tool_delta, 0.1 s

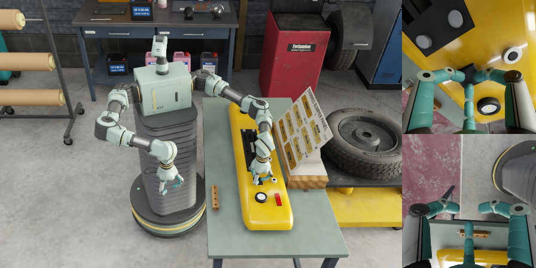R -130 1253 1079, 0 100 0, 41 0 91, 38, tips 0 -27 133, 23 14 133, -23 14 132. L 308 1308 1179, 0 100 -1, 100 1 4, 19, tips 0 18 132, 15 -8 132, -15 -8 132. Base. Camera 1382, 1 65 76, 100 -2 0

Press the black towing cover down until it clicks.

R500500500500500500501t500500500i500500500m500500500 L502499523500501500501t500500501i500499501m499500501 B500500500
